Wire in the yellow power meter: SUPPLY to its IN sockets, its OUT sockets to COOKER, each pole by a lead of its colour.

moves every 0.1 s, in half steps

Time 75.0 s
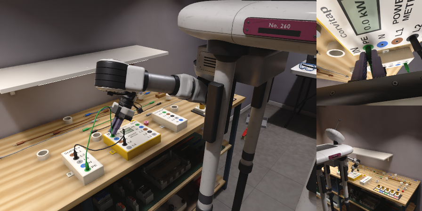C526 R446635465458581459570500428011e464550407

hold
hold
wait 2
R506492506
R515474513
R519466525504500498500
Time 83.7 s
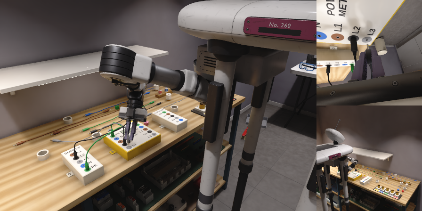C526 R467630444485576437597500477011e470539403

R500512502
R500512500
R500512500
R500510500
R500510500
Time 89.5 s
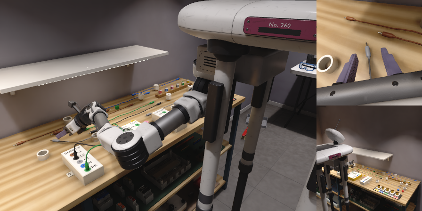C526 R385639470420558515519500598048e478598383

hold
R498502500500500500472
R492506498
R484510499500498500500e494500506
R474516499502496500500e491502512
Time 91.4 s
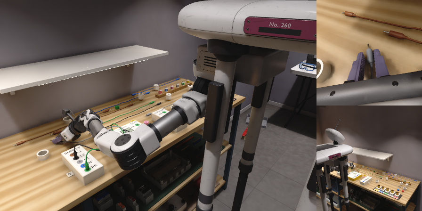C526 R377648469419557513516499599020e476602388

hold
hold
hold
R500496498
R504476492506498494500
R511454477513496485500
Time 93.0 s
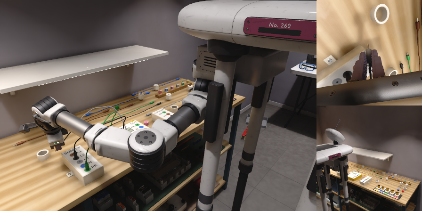C526 R399629432482590540452457577011e490586368

R565488433511474429500
R566488445507476430500
R564494463501480438500
R559502483498486450500
R548512502497492468500
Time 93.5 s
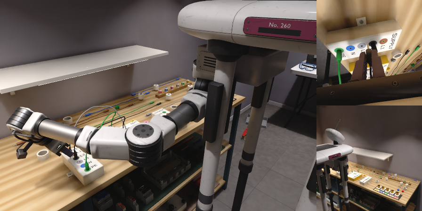C526 R416626419526585547421490561011e488583369

R537516514499496484500
R521510511500498494500
hold
hold
hold
R500504502
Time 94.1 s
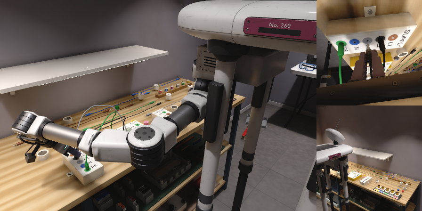C526 R422628420534582547419500559011e490584368

R500508502
R500510502
R500512502
R500512502
R500512500
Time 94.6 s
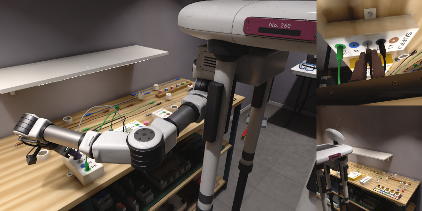C526 R422631421534582547419500559011e490585369

R500512500
R500514500e500514502
R500514500
R500514500
R500514500
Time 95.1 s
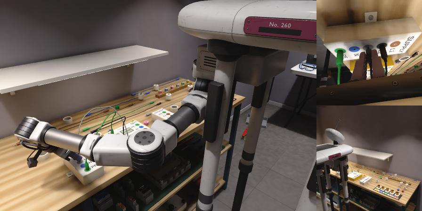C526 R422633421534582547419500559011e490587369

R500518500
R500520502
R500522502
R500522502
R500526502
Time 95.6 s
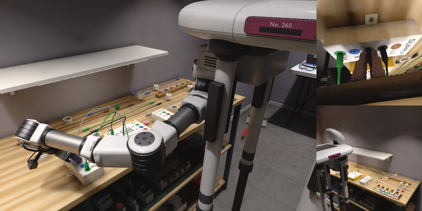C526 R422635421534581548419499558011e490588369

R500530502
R498502500498500500500
hold
hold
R500502500
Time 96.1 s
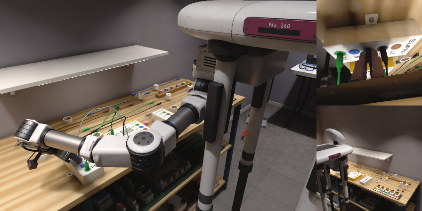C526 R422635421534581547419500559011e489588369

hold
hold
R500500500
R500498500
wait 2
R500498500500500500510
R500498500500500500507
hold
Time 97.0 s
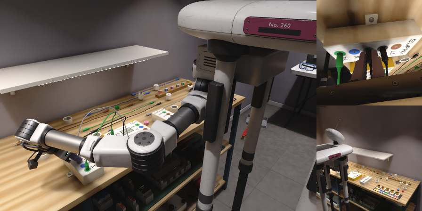C526 R422635421534581547419500559011e490588369

hold
hold
hold
R496490494
R489474484
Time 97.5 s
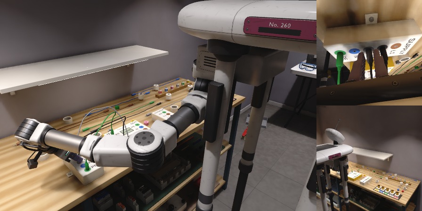C526 R422635421534581547419500559018e490587369

R479464473502504502500
R470468465504510506500
R456480462515524511500
R438488461525540521500e448480546
R429494475533552530500e431482565
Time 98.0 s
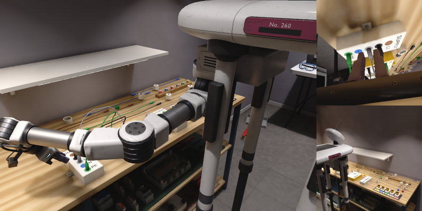C526 R414627412535580549427490568018e482583375

R428496501538556536500
R434502541540558540500
R439508577540560544500
R453510602538562546500
R469512618538560544500
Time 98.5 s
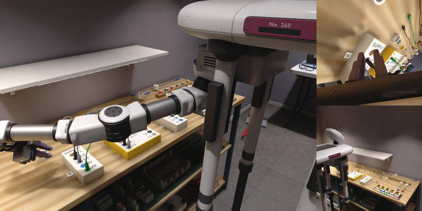C526 R397627421535573558480445581018e465583398

R486512623536556542500
R498514626534554540500
R506512626534552538500
R514512627534552538500
R520512627532550537500
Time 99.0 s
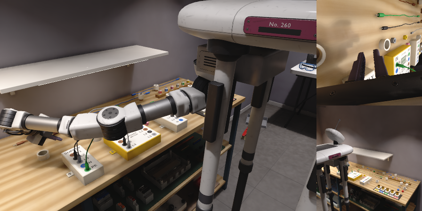C526 R395631457540568562547427550018e462590408

R526510627532550535500
R530510625532550535500
R532512625532550535500
R532510625532550533500
R534508625532550533500
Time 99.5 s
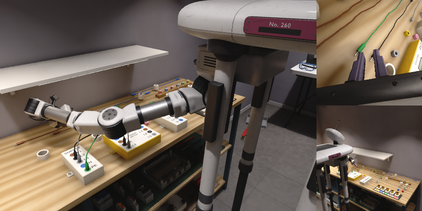C526 R403634491547564561580441499018e459596421

R536506622530550533530
R536504622530548533500
R536502622532548535500
R536498620532548535500
R533498613530544533500
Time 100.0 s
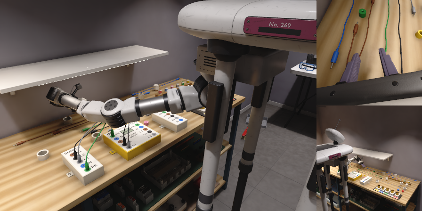C526 R413634523554563556582474449047e457597442

R529502599525538529500
R524510577521528523500
R516520553515520517500
R507522530508512510500
R503512512
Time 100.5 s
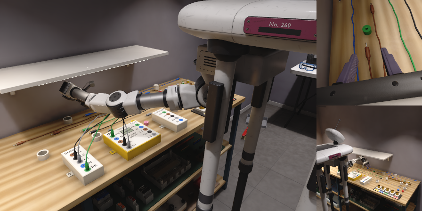C526 R418638542555564553570499428048e459596457

hold
hold
hold
R502506504500500500472
R506512510
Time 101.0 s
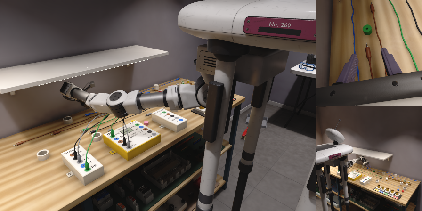C526 R418638542555564553570500428048e459596458

R511518518500498500500
R513524521
R511526520
R509524516
R504522508500498502500
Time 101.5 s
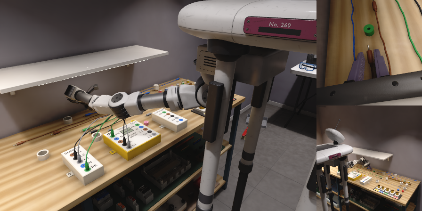C526 R421644547555564554570500429020e460599460

R502522504
R502516500
R502510502
R500506500
hold
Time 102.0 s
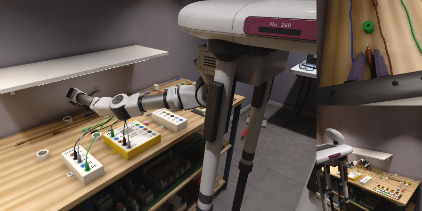C526 R422647547554565554571500429020e461601460

hold
R500504500500500500480
hold
hold
hold
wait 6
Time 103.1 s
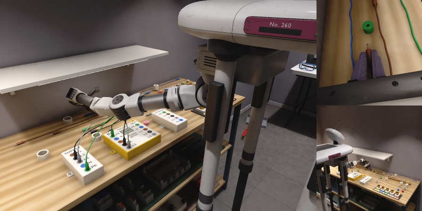C526 R422647547554564554571500429012e461601460

R496492496498500502500
R491470484494498504500
R488456461488494509500
R491460430485490513500
R508476412487490515500
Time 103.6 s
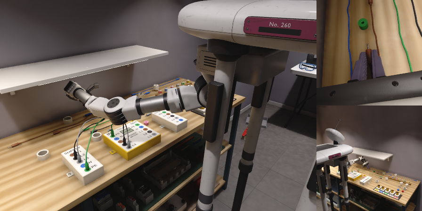C526 R420641539547572551574499432012e458599448

R536494404493490514500
R568504409499492512500
R594504414502496510500
R608496421503498512500
R615482427497500514500
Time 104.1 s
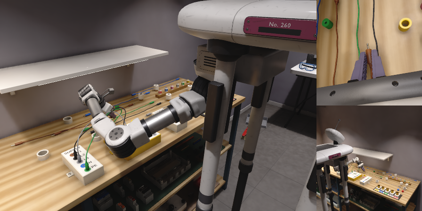C526 R441640513532579552578509438012e467608410

R611468429487500519500
R601458425477500521500
R582454418465498526500
R562456411455498530500
R542462408449496530500
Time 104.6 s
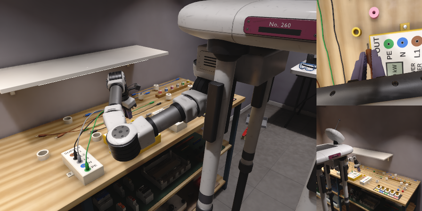C526 R463629492510596527577510437012e472595390

R528472407445496531500
R514484407441498531500
R504492410441498533500e485366521
R494496416441496533500e486340545
R485498425442492535500e483360561
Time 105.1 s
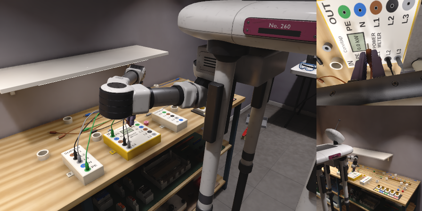C526 R465626469481595476578500438012e469562392

R475500435448492536500e479416567
R471506443458494534500e483456557
R470508451469496525500e490476537
R472512459481498515500e497492514
R479512473490500508500
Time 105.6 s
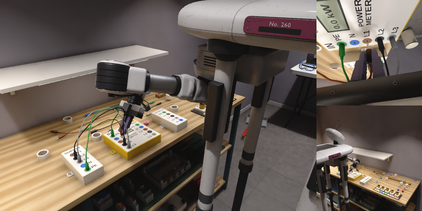C526 R458629456463577448581500442012e466549403

R489508486
R498502496498500500500
hold
hold
hold
R498502502
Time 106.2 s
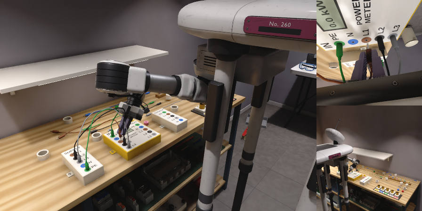C526 R457629454462576447581500442012e466549403

R498506502
R498510500
R498512500
R500512500
R500512500
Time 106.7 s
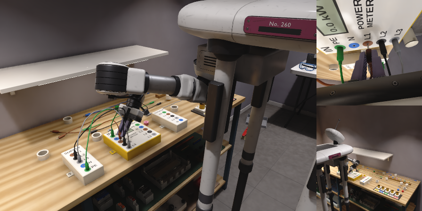C526 R457632455462576447581500442012e465551404

R500512500
R500512502e498496506
R500512502e500484510
R500516500e501484512
R500516500e498492508
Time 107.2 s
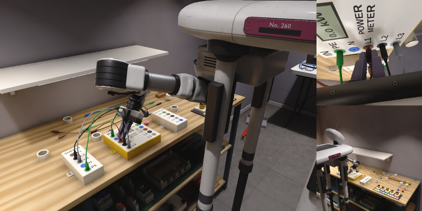C526 R457634455462575447581500442012e465549407

R500516500e498500504
R500520500
R500524500
R500526500
R500524500
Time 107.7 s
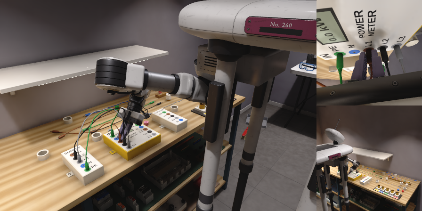C526 R457636455461574446581500442012e464549408

R500502500502500498500
hold
hold
hold
hold
